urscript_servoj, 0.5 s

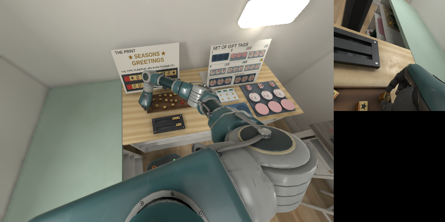R joints 48 18 -63 59 86 -89 -107, 489 -34 834, 0 -1 -100, -75 66 -1, 9, tips 15 30 124, 15 64 126, 6 44 74, -10 40 66, -21 39 60. Torso joints 820. Base. Head -20 64. Camera 112 -24 1520, 41 -15 -90, -34 -94 0
servoj([0.8405, 0.3163, -1.1047, 1.0239, 1.4985, -1.5495, -1.8692])
rq_move(231)
set_thumb([0.015, 0.030, 0.124])
set_index([0.015, 0.064, 0.126])
set_middle([0.006, 0.044, 0.074])
set_ring([-0.010, 0.040, 0.066])
set_little([-0.021, 0.039, 0.060])
set_torso([0.820])
set_base([0.000, 0.000, 0.0000])
set_head([-0.3498, 1.1175])

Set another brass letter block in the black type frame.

servoj([0.8471, 0.3122, -1.1064, 1.0253, 1.4997, -1.5656, -1.8785])
rq_move(255)
set_thumb([0.015, 0.037, 0.123])
set_index([0.016, 0.054, 0.124])
set_middle([0.006, 0.044, 0.073])
set_ring([-0.010, 0.040, 0.065])
set_little([-0.021, 0.039, 0.059])
